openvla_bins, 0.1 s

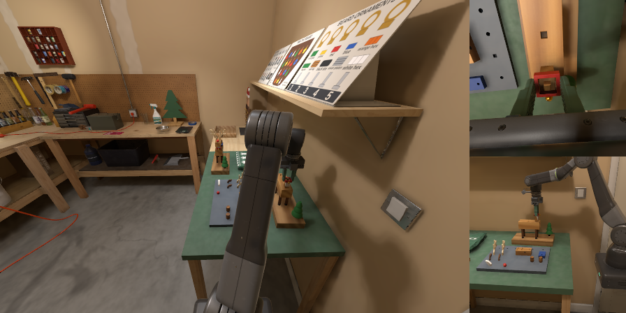R 271 112 795, 1 88 48, 100 0 -1, 33. Base. Camera 693, 0 -88 -47

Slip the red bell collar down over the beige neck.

128 130 129 128 128 128 0 128 128 128
